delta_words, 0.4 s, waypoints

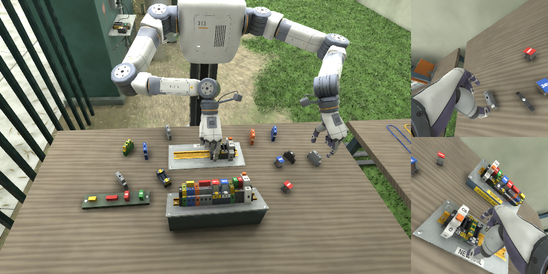R 64 646 558, 0 100 1, 11 1 -99, 59, tips 14 -4 123, 14 97 124, 6 43 69, -10 42 60, -22 40 55. L 457 602 542, 0 100 0, -43 0 90, 41, tips 15 -9 124, 15 -85 125, 6 -43 75, -10 -40 66, -21 -39 59. Base. Camera 693, 4 72 69, 100 -5 0

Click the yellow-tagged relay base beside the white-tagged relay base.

R left 70 up 30 near 50 ccw 11 close 5t501503501i501497501m500501504r500498506l501499505 L left 1 down 1 away 1 tipaway 0 close 1t500499500i500500500m500500500r500500500l500501500 B500500500
